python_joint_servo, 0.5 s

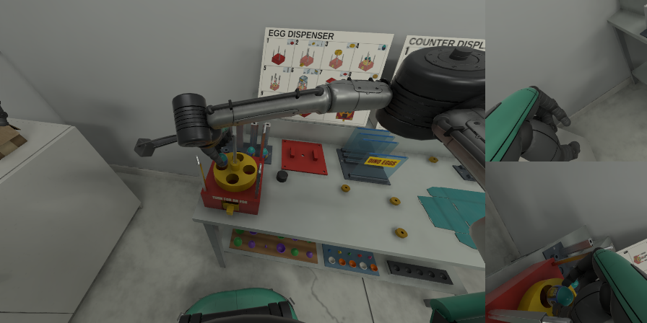R joints 102 18 -98 109 54 -92 80, 465 14 948, 2 -27 -96, 99 12 -1, 14, tips 15 27 124, 15 66 126, 6 45 63, -10 43 56, -22 42 51. L joints 52 100 -30 105 104 -66 -5, 454 441 1089, 0 0 -100, -97 25 0, 13, tips 15 -27 124, 15 -67 126, 6 -43 74, -10 -40 66, -21 -39 60. Torso joints 246. Base. Head -6 41. Camera 135 -9 1296, 66 -8 -75, -11 -99 1
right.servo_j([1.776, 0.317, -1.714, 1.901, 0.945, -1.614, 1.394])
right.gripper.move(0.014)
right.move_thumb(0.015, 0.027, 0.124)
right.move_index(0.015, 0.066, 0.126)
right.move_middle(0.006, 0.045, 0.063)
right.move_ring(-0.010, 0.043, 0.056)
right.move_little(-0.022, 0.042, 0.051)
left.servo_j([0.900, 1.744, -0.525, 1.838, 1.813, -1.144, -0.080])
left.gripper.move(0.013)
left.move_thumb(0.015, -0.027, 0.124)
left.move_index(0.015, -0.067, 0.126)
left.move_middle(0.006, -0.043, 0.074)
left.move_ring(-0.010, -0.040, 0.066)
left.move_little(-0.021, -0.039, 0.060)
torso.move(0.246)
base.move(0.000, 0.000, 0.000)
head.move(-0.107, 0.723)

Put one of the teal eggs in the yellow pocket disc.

right.servo_j([1.743, 0.307, -1.742, 1.891, 0.905, -1.598, 1.412])
right.move_thumb(0.015, 0.025, 0.124)
right.move_index(0.015, 0.067, 0.126)
right.move_ring(-0.011, 0.042, 0.056)
right.move_little(-0.021, 0.042, 0.051)
left.servo_j([0.900, 1.745, -0.526, 1.839, 1.814, -1.143, -0.080])
left.move_index(0.015, -0.066, 0.126)
left.move_middle(0.006, -0.043, 0.073)
left.move_little(-0.021, -0.039, 0.059)
head.move(-0.104, 0.722)
